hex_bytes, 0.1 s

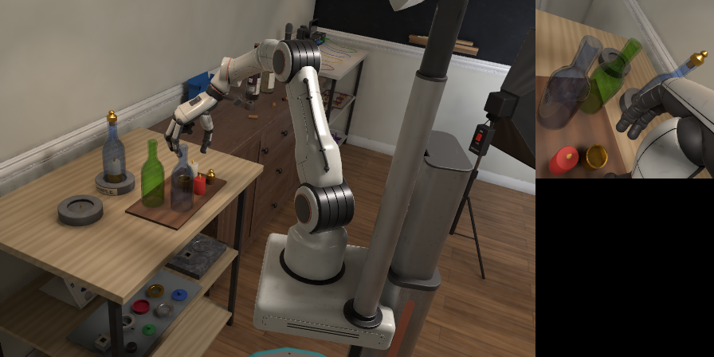R -179 713 1415, 0 100 2, -92 1 -39, 63, tips 21 24 177, 34 108 178, 9 109 178, -14 57 94, -30 55 85. Base. Camera 864, 5 49 87, 99 -11 0

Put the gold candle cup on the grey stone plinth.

80582486580080080088C800800800800800800800800800800800800800800800800800800
